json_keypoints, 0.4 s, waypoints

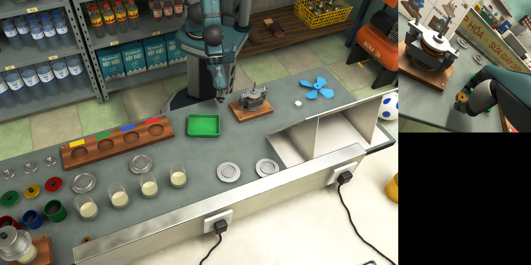R 428 254 853, 0 1 -100, 85 53 0, 10, tips 15 30 124, 15 65 125, 7 44 63. Base. Camera 1288 557 1784, -56 -26 -79, -41 91 0
{"arm": {"points": [428.0, 252.6, 973.1, 415.4, 245.6, 853.1, 440.5, 261.4, 853.2], "thumb": [14.8, 30.0, 124.1], "index": [15.0, 64.8, 125.4], "middle": [6.9, 44.5, 62.9]}, "base": [0.0, 0.0, 0.000]}

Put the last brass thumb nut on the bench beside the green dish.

{"arm": {"points": [430.0, 241.5, 935.7, 418.7, 235.0, 815.7, 441.4, 249.1, 815.8], "thumb": [14.9, 30.8, 124.2], "index": [15.1, 63.6, 125.0], "middle": [6.9, 44.5, 63.8]}}
